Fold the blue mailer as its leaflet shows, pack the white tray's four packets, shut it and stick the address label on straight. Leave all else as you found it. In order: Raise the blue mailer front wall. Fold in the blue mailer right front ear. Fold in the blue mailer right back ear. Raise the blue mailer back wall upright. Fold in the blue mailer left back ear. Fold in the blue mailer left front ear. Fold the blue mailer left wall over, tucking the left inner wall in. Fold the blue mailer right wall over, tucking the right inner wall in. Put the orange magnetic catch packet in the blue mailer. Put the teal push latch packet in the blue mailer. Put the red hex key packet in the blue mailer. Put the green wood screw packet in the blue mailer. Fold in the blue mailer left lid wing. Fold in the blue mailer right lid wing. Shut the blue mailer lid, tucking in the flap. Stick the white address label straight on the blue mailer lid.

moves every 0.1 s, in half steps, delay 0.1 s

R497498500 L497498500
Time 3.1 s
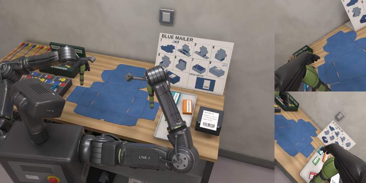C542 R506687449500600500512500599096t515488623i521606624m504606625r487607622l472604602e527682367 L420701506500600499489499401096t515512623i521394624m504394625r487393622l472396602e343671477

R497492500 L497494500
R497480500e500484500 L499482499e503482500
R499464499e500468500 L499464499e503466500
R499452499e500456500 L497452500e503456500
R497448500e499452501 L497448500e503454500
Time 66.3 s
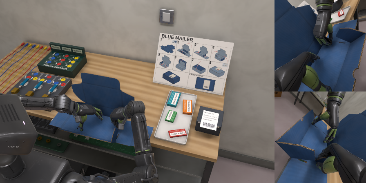C542 R464749460503599512414496551000t515541624i521554625m504554625r488553622l473552610e495732379 L423738462500600502421501438096t517511623i521394624m504390625r487393622l472396602e328690447

L407468516503502494500e399478465
L399476519503504494500e396476454
L401484523e404488448
L405498536500500497500e417498446
L412512547e432500449
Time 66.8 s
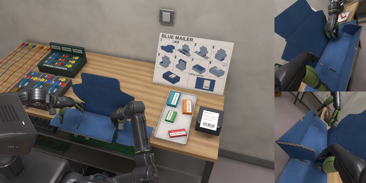C542 R464749460503599512414496552000t515541624i521554625m504554625r488553622l473552610e495732379 L399732466504600504420506440096t515512623i521394624m504393625r487393622l472396602e301686434

L415524552e444498454
L428528561
L455532573
L489534577500502503500
L525534574500506503500
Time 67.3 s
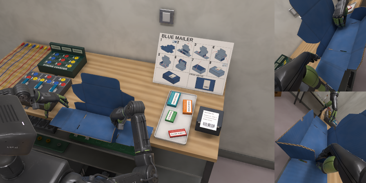C542 R464749460503599512414496552000t515540624i521554625m504554625r488553622l473552610e496732379 L381739484505600503420506440096t515512623i521394624m504393625r487393622l472396602e296687430

L547530556500514500500
L553522522500522500500
L539512492500528500500
L513506471500528500500
L497502459500528500500
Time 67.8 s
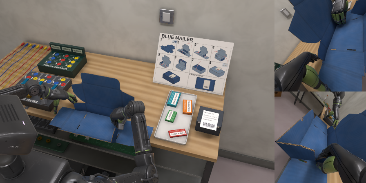C542 R464749460503599512414496552000t515541624i521554625m504554625r488553622l473552610e496732379 L390744488506600502410506458096t515512623i521394624m504393625r487393622l472396602e304691436

R503548497 L499502453500528500500
L513502455499522501500
L526502459497514500500
L536500463i501500500e504494504
L542502468500496500500
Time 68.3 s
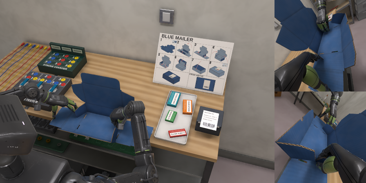C542 R464749460503599512414496552000t515540624i521554625m504554625r488553622l473552610e495732379 L393744475506600501404506473096t515512623i520394624m504393625r487393622l472396602e302691435

L547502472500486500500
L550504472499480501500
L551502476500478500500i501499500
L552502482500476500500
L553504486500476500500m501500500
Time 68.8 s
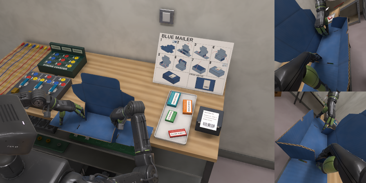C542 R464749460503599512414496552000t515540624i521554625m504554625r488553622l473552610e495732379 L406744468505600502410506456096t515512623i522394624m503394625r487393622l472396602e309691439

L555504490500474500500
L551504495500474500500i499500500e548508522
L544502497500480500500m501499500e540506518
L530502500500486500500e532504513
L514502502
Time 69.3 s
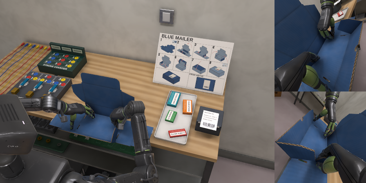C542 R464749460503599512414496552000t515541624i521554625m504554625r488553622l473552610e495732379 L417745465505600504420506440096t515513623i521394624m504394625r487393622l472396602e320694444

L504502504m500499500
hold
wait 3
L503504506m499499499
L503506508
L503506508
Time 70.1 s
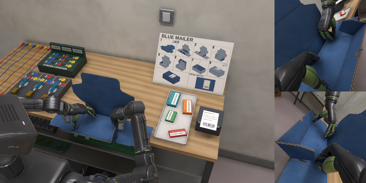C542 R464749460503599512414496552000t515541624i521554625m504554625r488553622l473552610e495732379 L418745466505600504421506439096t515513623i521394624m504394625r487393622l472396602e320694444

hold
Lm500499500
hold
hold
L487490505500504500500
L468472506500512500500
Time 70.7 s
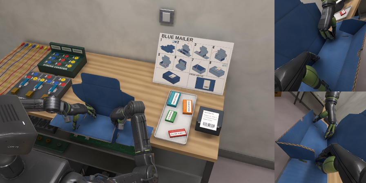C542 R464749460503599512414496552000t515541624i521554625m504554625r488553622l473552610e495732379 L417745466505600504420506440096t515513623i521394624m504393625r487393622l472396602e319694443

L445456512500520497500
L432446519500524497500
L426446522500526497500
L425452521500524500500m500501500
L428466496501522499500
